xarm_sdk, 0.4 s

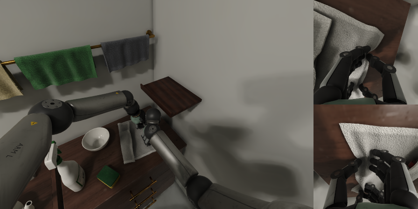R 581 -38 21, 11 7 -99, -43 90 1, 19, tips 0 -19 145, 23 23 146, 0 18 147, -23 15 147. L 702 3 40, 29 -21 -93, 42 -85 32, 2, tips 0 10 146, 23 2 145, 0 -9 148, -23 -16 145. Base. Head -8 42. Camera 138 -11 706, 73 -10 -67, -14 -99 0
right.set_servo_cartesian([580.6, -37.8, 21.4, 179.2, 7.2, -154.5])
right.set_gripper_position(126)
right.move_thumb(0.0, -18.7, 145.2)
right.move_index(23.0, 23.3, 146.3)
right.move_middle(0.0, 17.7, 146.9)
right.move_ring(-23.0, 14.6, 146.8)
left.set_servo_cartesian([702.3, 3.3, 40.2, 160.9, -8.9, 29.1])
left.set_gripper_position(11)
left.move_thumb(0.0, 9.8, 145.8)
left.move_index(23.0, 2.2, 145.0)
left.move_middle(0.0, -9.4, 148.3)
left.move_ring(-23.0, -16.0, 145.5)
base.move(0.0, 0.0, 0.0)
head.move(-8.0, 41.9)

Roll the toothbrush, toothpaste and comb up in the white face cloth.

right.set_servo_cartesian([580.7, -39.5, 17.8, 179.6, 7.4, -154.5])
right.set_gripper_position(18)
right.move_thumb(0.0, -10.1, 144.9)
right.move_index(23.0, 24.0, 146.4)
right.move_middle(0.0, 9.2, 146.6)
right.move_ring(-23.0, 5.7, 146.4)
left.set_servo_cartesian([702.6, 3.0, 40.0, 160.9, -8.9, 29.1])
left.set_gripper_position(0)
left.move_thumb(0.0, -0.2, 141.5)
left.move_index(23.0, 1.8, 145.3)
left.move_middle(0.0, 0.8, 144.7)
left.move_ring(-23.0, -15.8, 145.5)
